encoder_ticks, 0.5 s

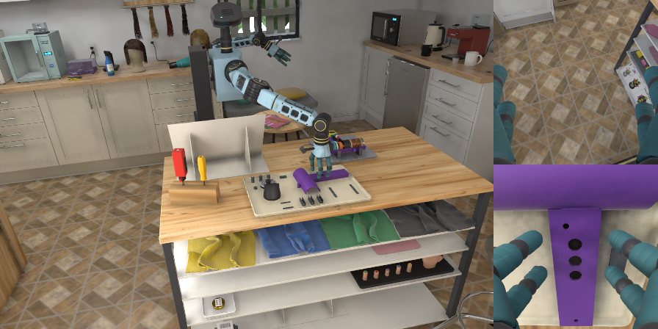R joints 110 89 -134 59 -77 70 56, 323 -691 42, -1 0 -100, -2 100 0, 55, tips 19 -36 131, 19 35 131, -19 35 131, -19 -36 132. L joints 81 99 -64 139 -100 52 -60, 464 276 315, 75 -25 -61, -32 -95 0, 112, tips 19 66 131, 19 -66 131, -19 -66 131, -19 66 131. Torso joints 686. Base. Camera -185 -1964 793, 14 88 -46, 98 -18 -6
3296,3065,522,2716,1174,2840,2682,55,19,-36,131,19,35,131,-19,35,131,-19,-36,132,2967,3171,1323,3631,915,2643,1363,112,19,66,131,19,-66,131,-19,-66,131,-19,66,131,686,0,0,2048

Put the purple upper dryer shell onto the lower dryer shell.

3243,3033,493,2691,1244,2785,2662,55,19,-36,131,19,36,131,-19,36,131,-19,-36,132,2968,3172,1323,3632,915,2643,1363,112,19,66,131,19,-66,131,-19,-66,131,-19,66,131,686,0,0,2048
